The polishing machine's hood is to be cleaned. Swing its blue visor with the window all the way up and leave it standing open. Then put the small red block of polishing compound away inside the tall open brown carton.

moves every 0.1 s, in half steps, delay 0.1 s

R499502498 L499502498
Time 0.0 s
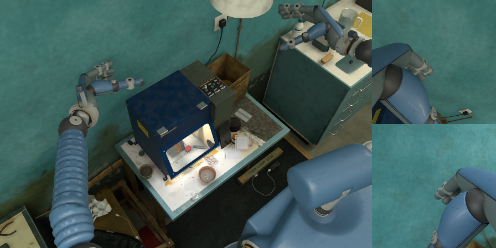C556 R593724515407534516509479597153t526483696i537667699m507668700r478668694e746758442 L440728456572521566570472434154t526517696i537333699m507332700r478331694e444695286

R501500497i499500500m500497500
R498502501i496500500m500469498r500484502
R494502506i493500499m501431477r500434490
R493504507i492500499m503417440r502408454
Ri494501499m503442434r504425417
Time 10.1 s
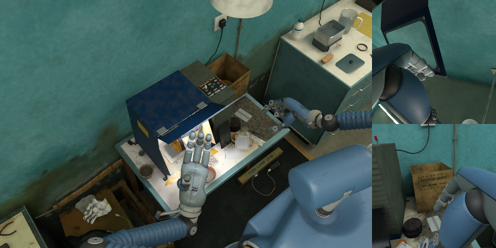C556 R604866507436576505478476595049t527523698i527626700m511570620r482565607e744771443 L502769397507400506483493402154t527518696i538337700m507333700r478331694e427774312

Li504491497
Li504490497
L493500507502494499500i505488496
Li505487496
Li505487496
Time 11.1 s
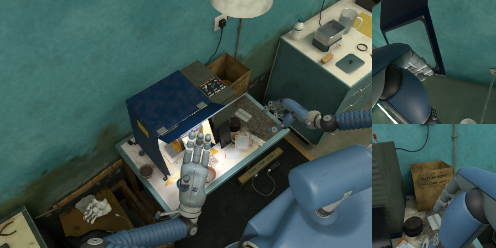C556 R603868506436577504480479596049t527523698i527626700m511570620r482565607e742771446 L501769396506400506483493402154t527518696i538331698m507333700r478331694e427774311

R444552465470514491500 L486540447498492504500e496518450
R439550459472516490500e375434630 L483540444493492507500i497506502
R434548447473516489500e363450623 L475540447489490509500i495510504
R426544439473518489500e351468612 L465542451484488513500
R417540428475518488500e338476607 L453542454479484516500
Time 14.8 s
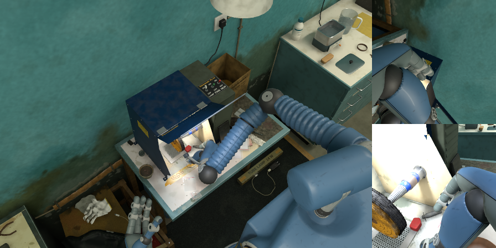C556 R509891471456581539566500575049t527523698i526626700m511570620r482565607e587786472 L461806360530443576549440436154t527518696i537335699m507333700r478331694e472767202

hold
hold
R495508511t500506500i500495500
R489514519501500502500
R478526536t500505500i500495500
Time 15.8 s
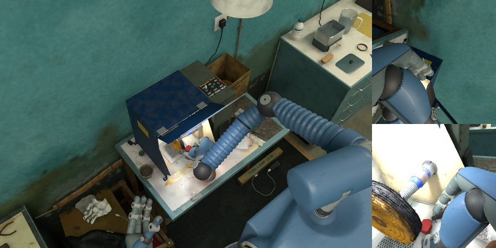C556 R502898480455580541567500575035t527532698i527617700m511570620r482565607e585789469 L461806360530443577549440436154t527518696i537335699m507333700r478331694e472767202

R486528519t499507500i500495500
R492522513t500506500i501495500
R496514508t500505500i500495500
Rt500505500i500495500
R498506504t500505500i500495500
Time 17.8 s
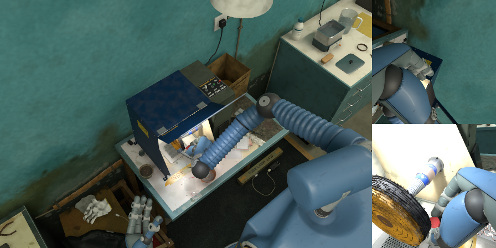C556 R501899482454579541566500575014t527548698i529605699m511570603r481567591e584789469 L461806360530443576549440436154t527518696i537335699m507333700r478331694e472767202

R556454429
R563454421
R567458416e484458501
R569460419500502500500e459428489
R578466432497504499500e452408486
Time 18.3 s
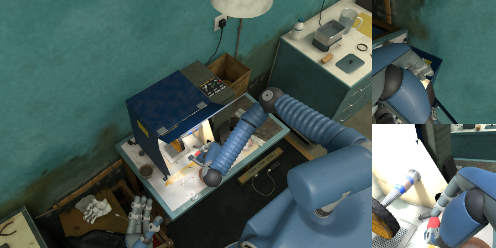C556 R513888466453578541566501575014t527548698i529605699m511572601r481569590e587785472 L461806360530443576549441436154t526518696i537335699m507333700r478331694e472767202

R590474451493510500500e462404489
R606484478486516500500e505428516
R618492501481522500500e550454544
R626494525477524501500e592466567
R626492539475524502500e615468573 L501502504
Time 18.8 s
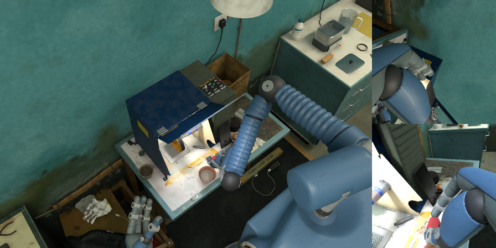C556 R535883458454580539572508569014t527548698i529605699m511572601r481569590e584768474 L461806360530443576549441436154t527518696i537335699m507333700r478331694e472767202

R622486551476522504500e637460577
R619480561476522504500
R610472573476520504500
R603466583478520503500
R590458594478516503500
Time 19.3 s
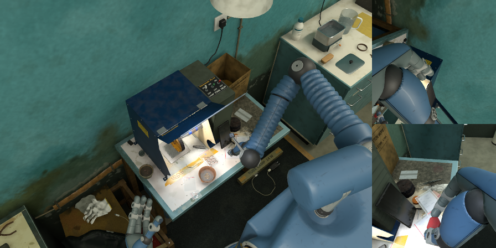C556 R558879467456584532580522556014t527548698i529605699m511572601r481569590e614759490 L461806360530443576549440436154t527518696i537335699m507333700r478331694e472767202

R580454600481514503500e680430523
R566448607482510502500e676436509
R556446611484508501500e660444495
R542444618488506500500t502511497m500501500e638452488
R531444621490504499500e613460483
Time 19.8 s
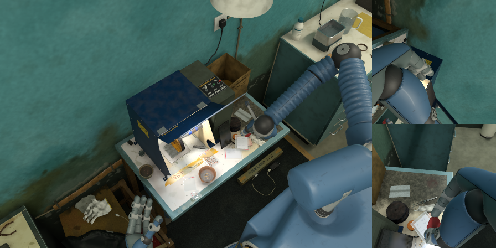C556 R576867491456587521584533543014t527548698i529605699m511572601r481569590e654744495 L461806360530443576549440436154t527518696i537335699m507333700r478331694e472767202

R519444624493500500500 L499502503
R510444625493498500500
R501446626494496499500
R493448627496494498500
R481450627498492497500
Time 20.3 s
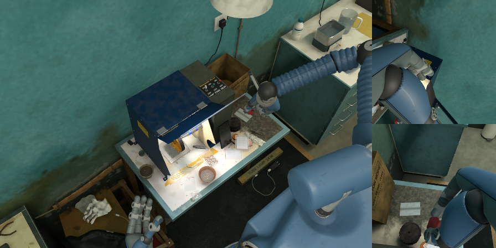C556 R580856514455588514584536541015t527548697i529605699m511572601r481569590e675737491 L462806360530443576549440436154t527518696i537335699m507333700r478331694e472767202

R474454627498490497500e484486501
R464458624499486496500e467490505
R459462623501486494500e451494509
R449468622503484493500
R443472621504482492500
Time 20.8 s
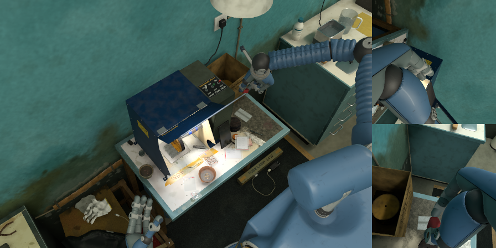C556 R573844543457590505580535548015t527548697i529605699m511572601r481569590e671734491 L462806360530443577549440436154t527518696i537335699m507333700r478331694e472767202

R435478619507480493500
R429484618509478492500
R422492614509478492500
R418498609510476489500
R418504597511476491500
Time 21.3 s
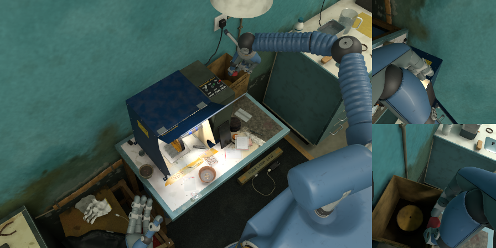C556 R559839569463593498573530561015t527548697i529605699m511572601r481569590e650734493 L462806360530443577549440437154t527518696i537335699m507333700r478331694e472767202

R423508584512478490500
R441510563512484492500
R456510543511490495500
R477508523
hold
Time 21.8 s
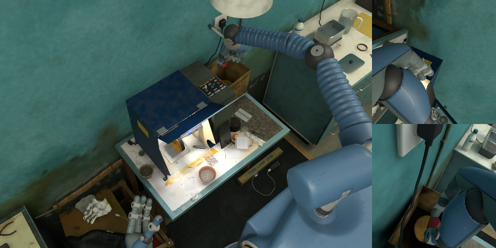C556 R546840584469595496565524572015t527548697i529605699m511572601r481569590e627742492 L461806360530443577549440437154t527518696i537335699m507333700r478331694e472767202

hold
hold
R500506500503500501500
R500504500
hold
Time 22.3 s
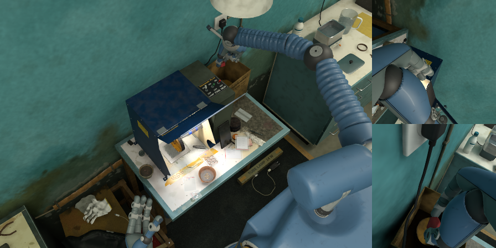C556 R545840585469595499565522573015t527548697i529605699m511572601r481569590e626743492 L461806360530443577549440436154t527518696i537335699m507333700r478331694e472767202

R500504500
R500516500
R498530501
R497556502497500499500
R496576505
R493594504
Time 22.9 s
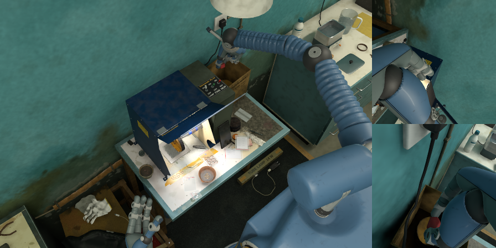C556 R545844585469595499565522572015t527548697i529605699m511572601r481569590e625745492 L461806360530443577549440436154t527518696i537335699m507333700r478331694e472767202

R493600504500500500500
R495602503500502500500
R496600505500502500500
R495598503500502500500
R494592506500500500500
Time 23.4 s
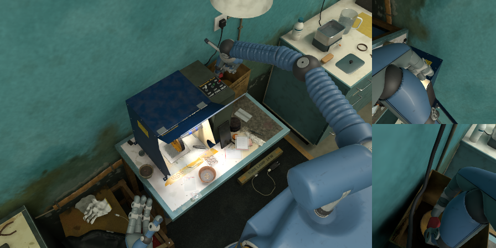C556 R544865585470595497566524572015t527548697i529605699m511572601r481569590e618759491 L461806360530443577549440437154t527518696i537335699m507333700r478331694e472767202

R495578503
R496562505
R497546502
R499536503
R498526501
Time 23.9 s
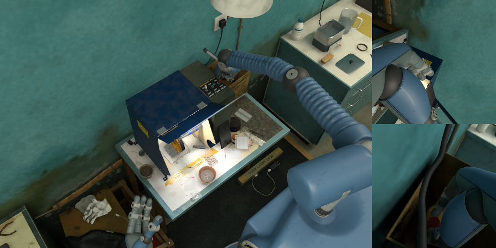C556 R543880586470595496566524571015t527548697i529605699m511572601r481569590e611772488 L461806360530443577549440437154t527518696i537335699m507333700r478331694e472767202

R498520501
hold
hold
hold
hold
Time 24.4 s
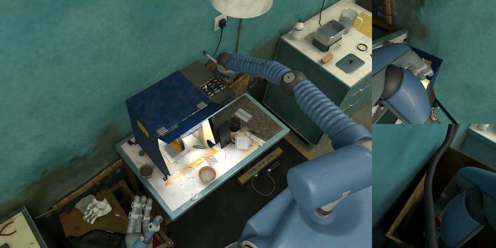C556 R542885586470595497566524572015t527548697i529605699m511572601r481569590e609775487 L461806360530443577549440436154t527518696i537335699m507333700r478331694e472767202

hold
hold
R502502499
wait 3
R501500502t502508498i501492498
R501498502t501503499i500497499
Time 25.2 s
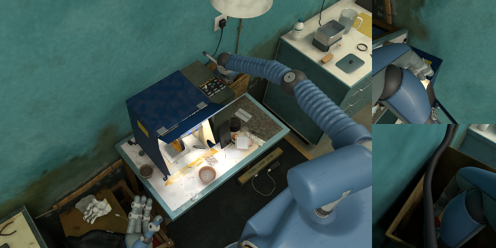C556 R542885586470595497566523572015t527548697i529605699m511572601r481569590e609774487 L461806360530443577549440436154t527518696i537335699m507333700r478331694e472767202

R501492502t500499500i500501500
R502484499t500498500i500502500
R504468499t500497500i500503500
R505450497t500496500i500504500
R505428497t500490500i499507500m500498508r500498507
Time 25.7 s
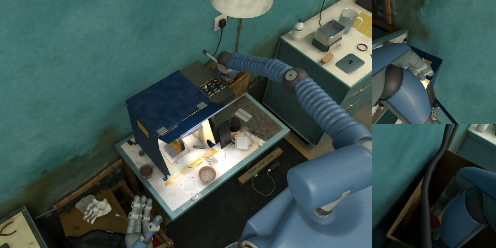C556 R543882586470595497566523572019t527545698i529608699m511572601r481569590e611771488 L461806360530443576549440436154t527518696i537335699m507333700r478331694e472767202

R505408497500500500500t499491500m500497512r500496510
R508394497i499503500m500498512r500496511
R511388495500498500500m499500509r500499508
R514390488503498501500m499500504r500500505
R521396477507500500500m500501504r500501503
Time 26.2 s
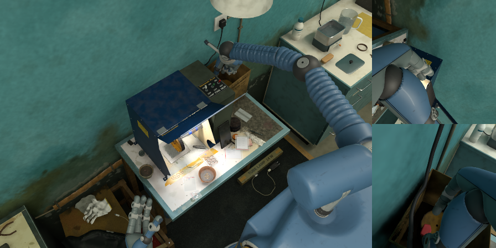C556 R544862585469595499566522572031t527535698i527614699m511569615r482564603e620756491 L461806360530443576549441436154t527518696i537335699m507333700r478331694e472767202

R530412459512500500500r500500502
R541426442513502498500i499500500
R550440427516504499500e593422499
R557448415518504498500e592430494
R564452408521504496500e587436491
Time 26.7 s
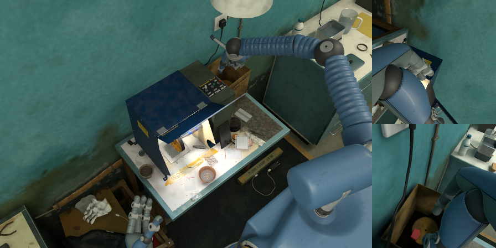C556 R551842577469595510567514573032t527535698i527615699m511570619r482564606e637736493 L461806360530443576549441436154t527518696i537335699m507333700r478331694e472767202

R565452402521504496500e581444488
R564454405521506496500
R562458412519506497500
R549468429515504497500
R535480451509502496500
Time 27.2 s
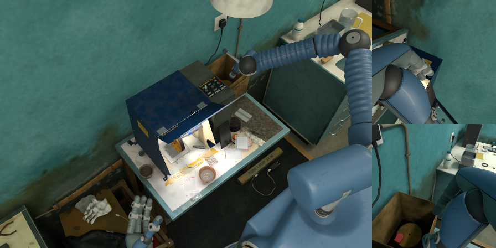C556 R565830557471591530570498572032t527535698i527615700m511570619r482564606e655724490 L461806360530443576549441436154t527518696i537335699m507333700r478331694e472767202

R520490472
R510500489499502496500
R502502499
hold
hold
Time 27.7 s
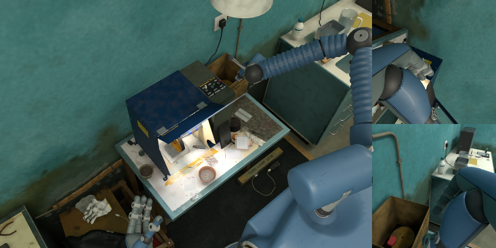C556 R570827550473589535570493571032t526535698i527615700m511570619r482564606e658721489 L461806360530443576549440436154t527518696i537335699m507333700r478331694e472767202

hold
hold
hold
hold
R498506501
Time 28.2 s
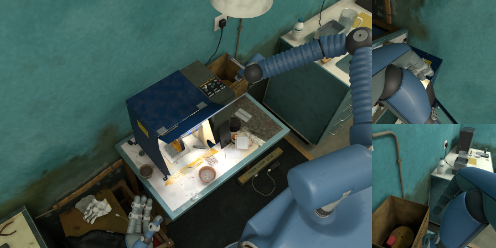C556 R569827550473590535570494571032t526535698i527615700m511570619r482564606e658720489 L461806360530443576549440436154t527518696i537335699m507333700r478331694e472767202

hold
hold
hold
hold
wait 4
R499502503
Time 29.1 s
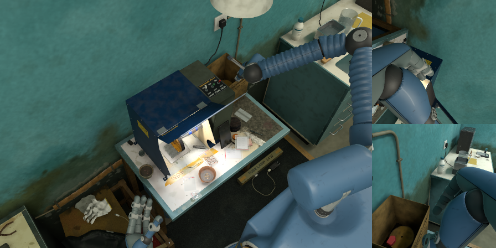C556 R569827550473590535570494571032t526535698i527615700m511570619r482564606e657721489 L461806360530443577549440436154t527518696i537335699m507333700r478331694e472767202

hold
hold
hold
hold
hold
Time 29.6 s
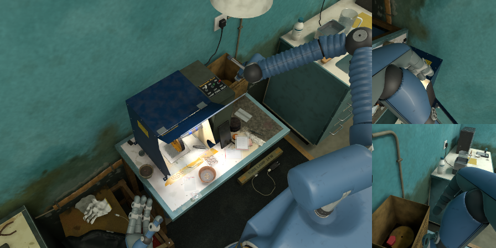C556 R569827550473590535570494571032t526535698i527615700m511570619r482564606e657721489 L461806360530443576549440436154t527518696i537335699m507333700r478331694e472767202

hold
hold
hold
hold
hold
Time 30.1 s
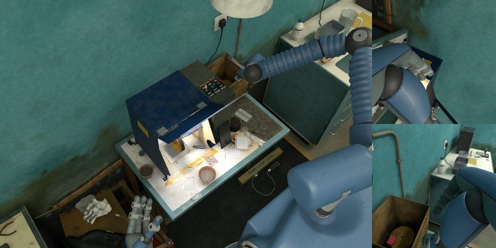C556 R569827550473590535570494571032t526535698i527615700m511570619r482564606e657721489 L461806360530443576549440436154t527518696i537335699m507333700r478331694e472767202

done
